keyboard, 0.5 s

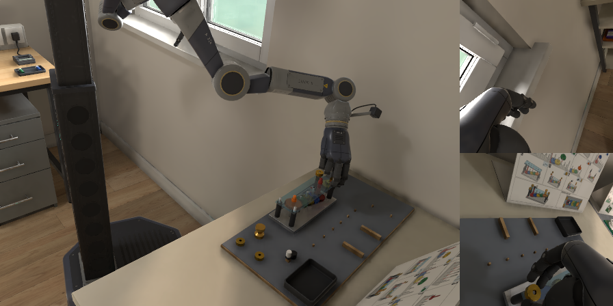R 333 583 848, 1 100 0, -8 0 -100, 22, tips 16 29 124, 24 65 125, 6 65 125, -9 40 61, -21 40 55. L -105 419 1399, -17 98 -1, -98 -17 -7, 96, tips 15 12 123, 21 -106 124, 4 -106 125, -13 -107 122, -28 -104 102. Base. Camera 671, 4 53 85, 100 -8 0

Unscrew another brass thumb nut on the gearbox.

R> a1 r1 w1 x7 thumb -1 3 0 index 0 -3 0 middle 1 -4 0 ring -1 0 4 little 0 -1 4
